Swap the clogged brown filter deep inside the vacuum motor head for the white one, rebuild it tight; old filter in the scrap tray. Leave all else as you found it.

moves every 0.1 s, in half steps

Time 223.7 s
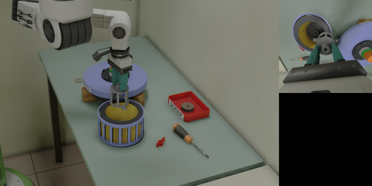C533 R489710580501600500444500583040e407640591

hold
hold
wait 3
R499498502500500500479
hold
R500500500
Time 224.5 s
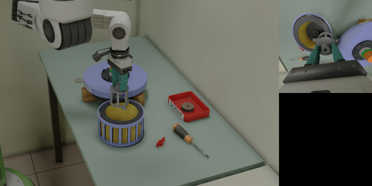C533 R489710580501600500444500583039e407641590

hold
hold
hold
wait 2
R500494500500500500490
R500484500
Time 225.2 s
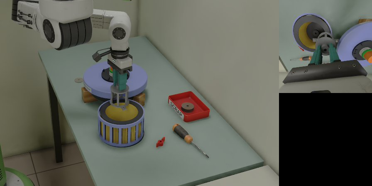C533 R489709580501600500444500583026e407640590

R499472502
R499462502
R499454504
R498454508
R498454512
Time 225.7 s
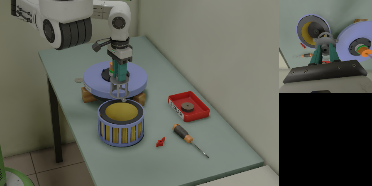C533 R488699581501600500444500583026e406635591

R499454516
R498454520
R497456524
R495458528e494464500
R496460534
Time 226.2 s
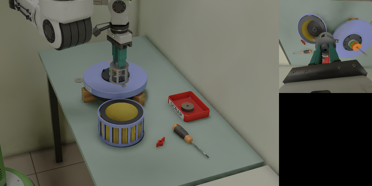C533 R488687587501600500444500583026e405627592

R494460538
R496462541
R495466542
R493468548
R494468553
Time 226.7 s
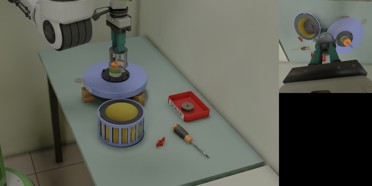C533 R486677598501600500444501583026e404621591

R493470556
R494472561e505480504
R492476567e508480502
R490482572e509486505
R491486575e511494505
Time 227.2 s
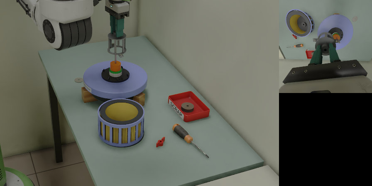C533 R484671615500600499444501583026e405617592

R492490573e514492509
R492502567
R492510552
R495524536
R498530520
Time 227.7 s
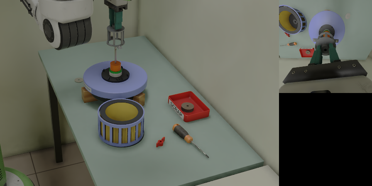C533 R482672631501600500444501583026e409618594

R500540508
R499544502
R500546500
R500546500e502518501
R500546500
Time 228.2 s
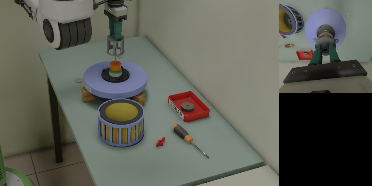C533 R482684632500600500444500583026e409624594

R500538500
R500530500
R501518498
R501508498
hold
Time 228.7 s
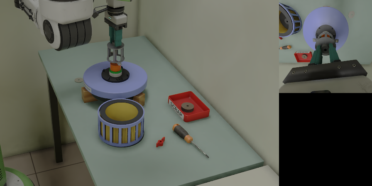C533 R482691632501600500444500583026e409628594

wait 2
R500500500
R501502503
R502506501
R500510500
R500510500
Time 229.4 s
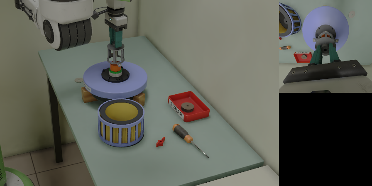C533 R482692632500600500444500583026e409629594

R500510500
R500510500
R500510500
R500510500
R500510500
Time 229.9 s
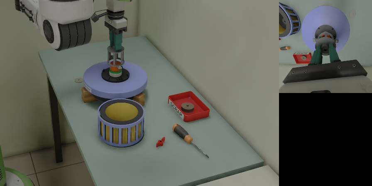C533 R482695632501600500444500583026e409630594

R500510500
R500510500
R500500500
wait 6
R503502499
R504502499
R504502501
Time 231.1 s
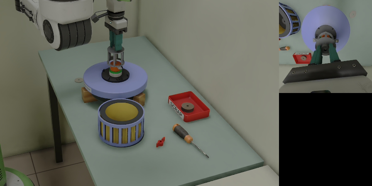C533 R482695632500600500444500583026e410631594

R501502504
R499502504
R497502503
R496502501
R497502497
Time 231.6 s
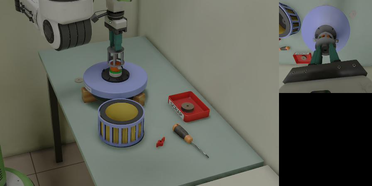C533 R482695633501600500444501583026e409631594

R499502496
R501502496
R503502497
R504500499
R506500502
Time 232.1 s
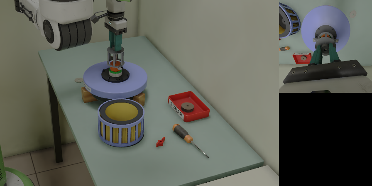C533 R482696632500600500444500583026e409631594

hold
R502498501
R500498500
hold
hold
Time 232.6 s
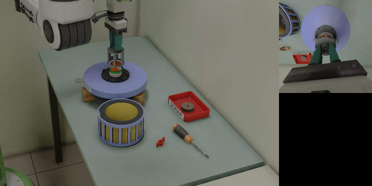C533 R482696632500600500444500583026e410631594

R500500500
R500502500
R500504500
R500506500
hold
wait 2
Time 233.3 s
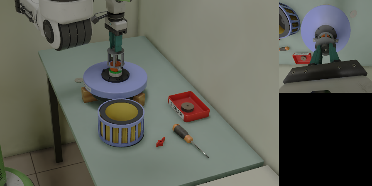C533 R482697632500600500444500583026e410632594

R500504500500498500500
R500510500
R500520500500498500500
R500528500
R500524500
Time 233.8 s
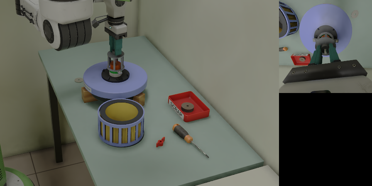C533 R482702632500600500443500582026e410634594

R500512500
hold
hold
R500500500
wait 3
R500504500
R500526500
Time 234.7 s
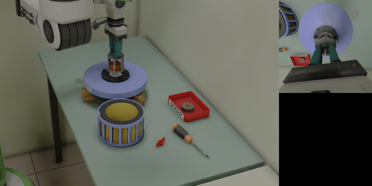C533 R482703632501600500443500582026e410636593

R500546500e506518500
R501536498
hold
hold
R500500500
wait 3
R500500500500500500512
hold
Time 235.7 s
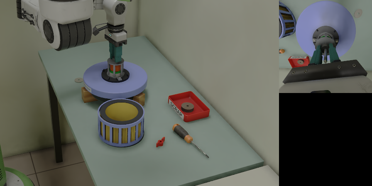C533 R482709632500600500443500582026e411638593

hold
hold
hold
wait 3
R500482500500500500507
R500462500
